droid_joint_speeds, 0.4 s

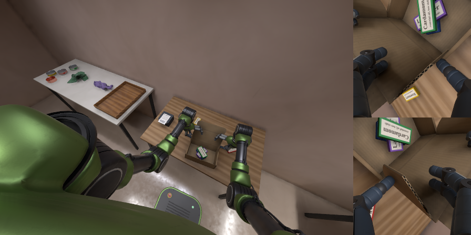R joints -3 17 81 -1 -108 -63, 570 -118 189, 12 57 -81, 42 71 56, 54, tips 0 -37 145, 12 34 146, -12 34 146. L joints -10 18 79 0 -108 -56, 569 61 190, 11 -57 -82, -43 71 -55, 78, tips 0 48 145, 12 -47 147, -12 -47 147. Torso joints 809. Base. Camera 103 28 1007, 55 23 -80, 39 -92 0

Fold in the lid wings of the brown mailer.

[0.10, -0.09, 0.12, -0.11, 0.26, -0.50, 0.33, 0.000, -0.036, 0.001, 0.000, 0.023, 0.000, 0.000, 0.023, 0.000, 0.09, -0.10, 0.14, -0.15, 0.24, -0.50, 0.33, 0.000, -0.002, 0.000, 0.000, 0.004, 0.000, 0.000, 0.001, 0.000, 0.000, 0.000, 0.000, 0.000]
